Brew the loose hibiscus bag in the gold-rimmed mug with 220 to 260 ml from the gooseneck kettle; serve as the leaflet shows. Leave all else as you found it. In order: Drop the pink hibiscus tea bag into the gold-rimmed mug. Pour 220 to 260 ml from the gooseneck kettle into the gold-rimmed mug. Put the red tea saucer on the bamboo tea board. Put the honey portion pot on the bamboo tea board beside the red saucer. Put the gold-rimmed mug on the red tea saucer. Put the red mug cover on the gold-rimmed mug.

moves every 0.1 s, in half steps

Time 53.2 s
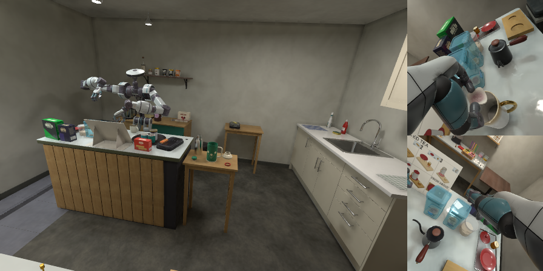C519 R187595801500600499483499401000t583618599i533600629m507605637e097560893 L267646754500600500598500518012t524464633i526418635m508446590e385614815

hold
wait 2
L500500502
hold
hold
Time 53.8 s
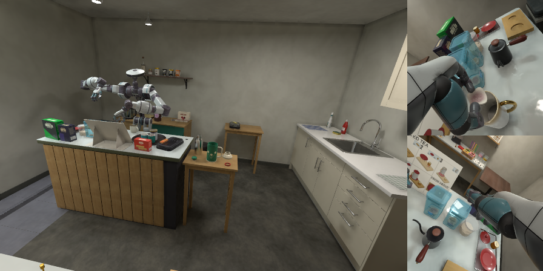C519 R187595801500600499483499401000t583618599i533600629m507605637e097560893 L267646754500600500598500518012t524464633i526418635m508446590e385614815

hold
L498506498
L496514496
L496524494
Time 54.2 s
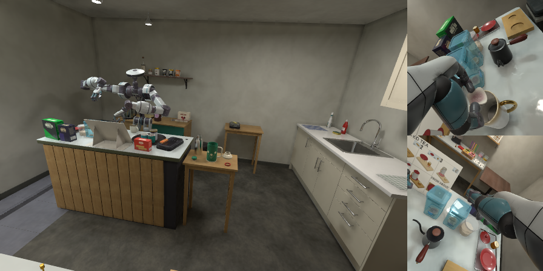C519 R187595801500600499483499401000t583618599i533600629m507605637e097560893 L266648754500600500598500518012t524464633i526418635m508446590e385615815

L496528494
L498530496
L498528500
L500522500
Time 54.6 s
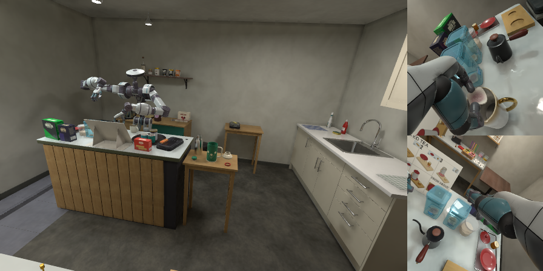C519 R187595801500600499483499401000t583618599i533600629m507605637e097560893 L266654753500600500598500518012t524464633i526418635m508446590e384617816

L500516500
L500508500
hold
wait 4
Lt500504502i499497502
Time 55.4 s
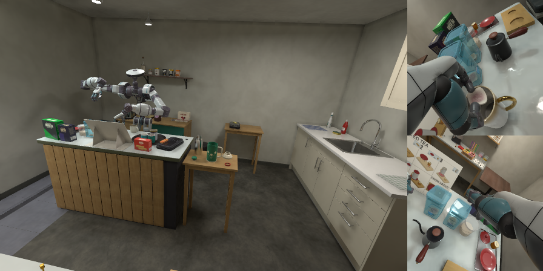C519 R187595801500600499483499401000t583618599i533600629m507605637e097560893 L266655753500600500598500518012t524464633i526418635m508446590e384618816

Lt499510505i498490505m500500502
Lt498513506i497486506
Lt498512505m500500502
hold
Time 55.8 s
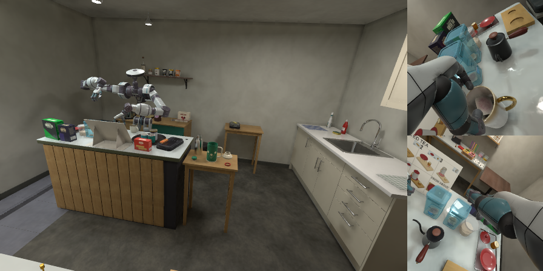C519 R187595801500600499483499401000t583618599i533600629m507605637e097560893 L266655753500600500598500518033t522478640i523405641m508446593e384618816

hold
Lt499501500i500499500
hold
Lt501500500
hold
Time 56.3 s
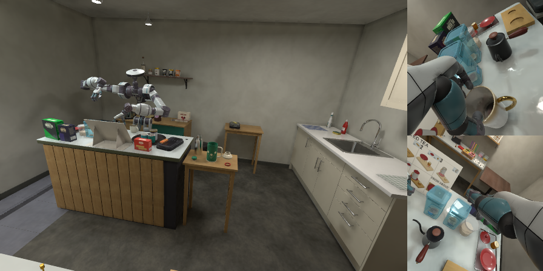C519 R187595801500600499483499401000t583618599i533600629m507605637e097560893 L266655753500600500598500518035t522480640i523404641m508446593e384618816

hold
R502510500500494500500 L500492500
R506520500498488500500 L502480500
R510536500498478500500 L508466500
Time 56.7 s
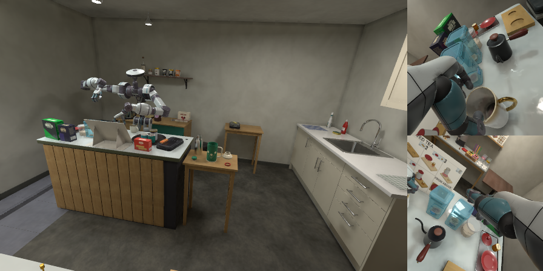C519 R188598801500600499489499401000t583618599i533600629m507605637e097561894 L266653753500600500598500518035t523480640i523404641m508446593e384617816

R514548503496470500500 L518456501
R516558503496466500500 L540450498
R518562503496462498500 L560448497
R520564501496462498500 L574454497e549464524
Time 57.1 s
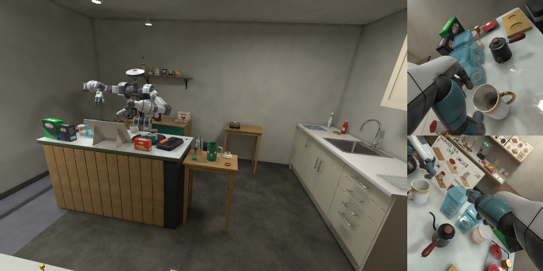C519 R191610801500600496515496401000t583618599i533600629m507605637e095566899 L275642753500600499598500518035t523480640i523404641m508446593e389613818

R520564501494462498500 L576460499
R520562501494462498500 L560468497
R518564501496462496500 L540480498
R516564501496462496500e497514514 L518492499
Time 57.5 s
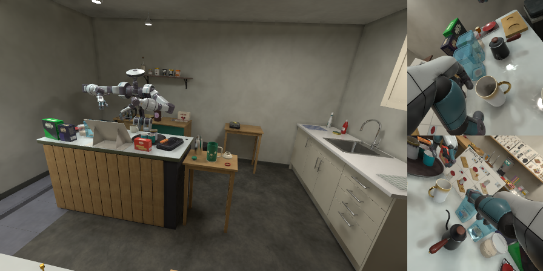C519 R195623801502600494541493409000t583618599i533600629m507605637e095571902 L287636753499600499598501518035t523480640i523404641m508446593e397607823

R516564501496462496500
R516562501496460496500
R518564501496460496500
R518564501496462496500
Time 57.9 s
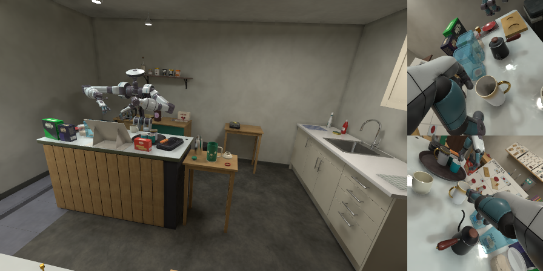C519 R199636801506599492564490424000t583618599i533600629m507605637e095574903 L287636753500600500598500518035t523480640i523404641m508446593e398607823

R518564501498462494500
R516562499498462494500
R516562499498462496500
R518562501498462496500e508518466
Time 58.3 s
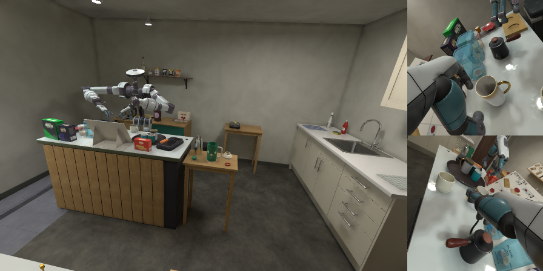C519 R203649801511599492582487445000t583618599i533600629m507605637e096579898 L287636753500600500598500518035t523480640i523404641m508446593e398607823

R518562501498462494500e510520464
R518560499498464494500
R516554499498468496500
R512544501498474498500
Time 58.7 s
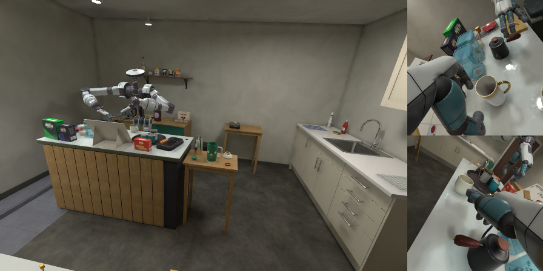C519 R206661801516599494593483467000t583618599i533600629m507605637e098584891 L287636753500600500598500518035t523480640i523404641m508446593e398607823

R506528500500482498500 L500500500
R504512500
R500504500500498500500
hold
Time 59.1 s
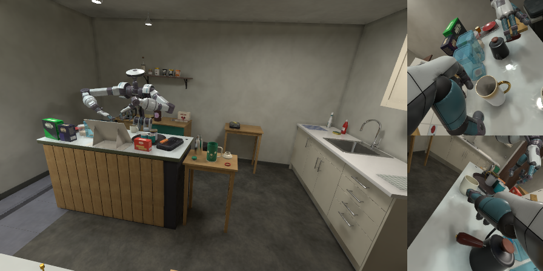C519 R207663801517598495594483472000t583618599i533600629m507605637e099586888 L287636753500600500598500518035t523480640i523404641m508446593e398607823

R500500500500500500500
R500502500500500498500
R502510500498500494500
R502522498498502490500
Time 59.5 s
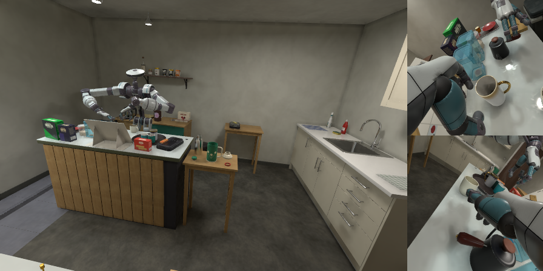C519 R208664801519598494594480472000t583618599i533600629m507605637e099587889 L287636753500600500598500518035t523480640i523404641m508446593e398607823

R504540496495502484500
R504554494493502480500
R502564496495502482500e506540508
R500562496497502488500e506536504
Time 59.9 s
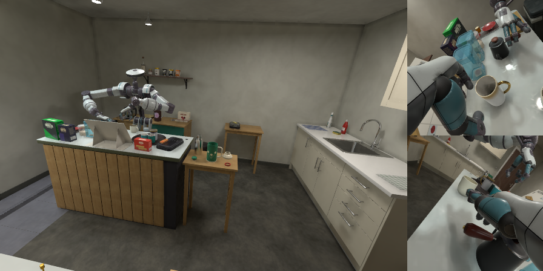C519 R208675800531595491590468472000t583618599i533600629m507605637e100595891 L287636753500600500598500518035t523480640i523404641m508446593e398607823

R500556498496502494500e506532500
R498552502498500498500e506528498
R494540500e506518498
R494532500e504514500
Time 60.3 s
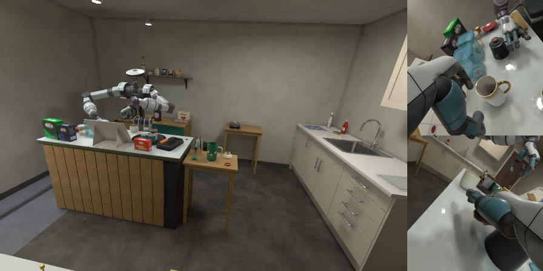C519 R208685800532594490590466472000t583618599i533600629m507605637e101600890 L287636753500600499598500518035t523480640i523404641m508446593e398607823

R494530502e504514500
R492530500e502514500 L500504500
R494520496e502508500
R496516498e502506498
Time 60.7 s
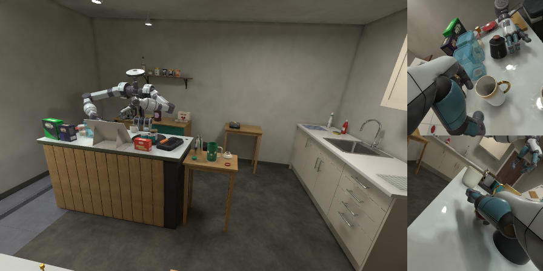C519 R207690800532594490590466472000t584618598i533600629m507605637e101603891 L287636753500600500598500518035t523480640i523404641m508446593e398607823

hold
R498504498t499499500
hold
Rt499499501
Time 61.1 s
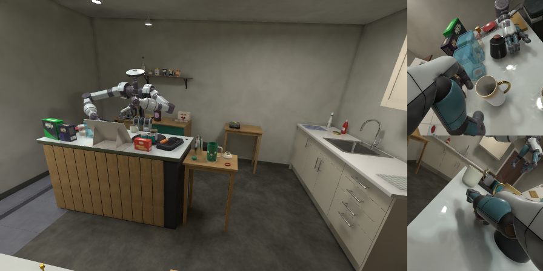C519 R206690800532594490590466472000t583618598i533600629m507605637e101603891 L287636753500600500598500518035t523480640i523404641m508446593e398607823

Rt499500501
Rt498501501
Rt498501500
Rt499500500
